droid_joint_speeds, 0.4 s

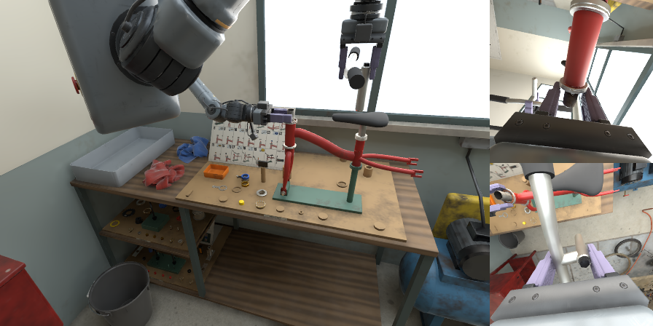R joints 138 30 -131 96 -73 38 -73, 515 -240 539, 0 0 -100, 64 -77 1, 61. L joints 64 43 -116 109 42 -8 58, 506 4 358, 64 -77 0, 77 64 0, 41. Torso joints 522. Base. Camera -79 -694 698, 42 75 -50, 85 -52 -6

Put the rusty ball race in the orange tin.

[0.00, 0.00, 0.00, 0.00, 0.00, 0.00, 0.00, 0.46, 0.04, 0.03, 0.02, 0.06, -0.04, -0.03, 0.01, 0.59, 0.000, 0.000, 0.000, 0.000]
